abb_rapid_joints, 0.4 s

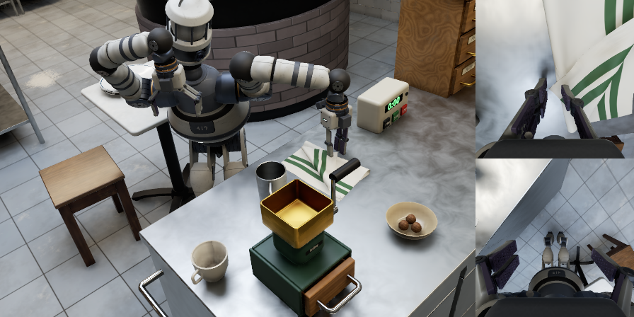R joints 162 5 85 70 -43 -106 69, 343 10 188, 0 0 -100, 0 -100 0, 120. L joints 153 -6 -77 101 53 -79 -49, 319 472 19, 3 -3 -100, 60 -80 4, 28. Torso joints 379. Camera 1461 402 861, -79 -16 -60, -11 99 -12
T_ROB_R: MoveAbsJ [161.7,5.5,84.7,70.1,-42.7,-105.5,69.2], vmax, fine, tool0;
T_ROB_R: g_MoveTo 120.0;
T_ROB_L: MoveAbsJ [152.6,-6.3,-77.5,100.9,53.1,-79.2,-49.0], vmax, fine, tool0;
T_ROB_L: g_MoveTo 27.6;
Set_torso [378.6];

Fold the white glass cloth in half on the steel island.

T_ROB_R: MoveAbsJ [161.8,5.4,84.8,69.9,-42.7,-105.6,69.2], vmax, fine, tool0;
T_ROB_L: MoveAbsJ [152.1,-7.8,-76.9,101.4,53.4,-78.9,-47.8], vmax, fine, tool0;
T_ROB_L: g_MoveTo 8.2;
